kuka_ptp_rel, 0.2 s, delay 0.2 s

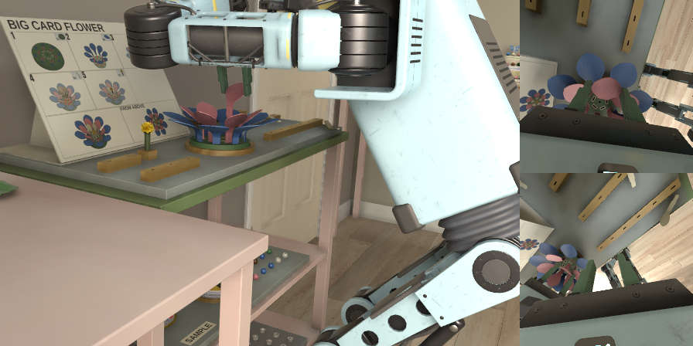R joints 138 45 -75 115 113 -106 103, 420 -190 1060, 1 4 -100, -47 -88 -4, 40. L joints 118 19 -73 108 -88 90 -2, 439 -16 949, 0 -27 -96, -100 -1 0, 50. Torso joints 344. Base. Camera -214 1119 1085, 44 -86 -25, -88 -47 5

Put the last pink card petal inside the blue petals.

R: PTP_REL {A1 0.09, A2 -0.25, A3 -0.08, A4 -0.06, A5 0.03, A6 -0.38, A7 0.20}
L: PTP_REL {A1 -0.68, A2 0.18, A3 -0.51, A4 0.18, A5 -0.67, A6 -0.41, A7 -0.06}
L: GRIP(47.7)
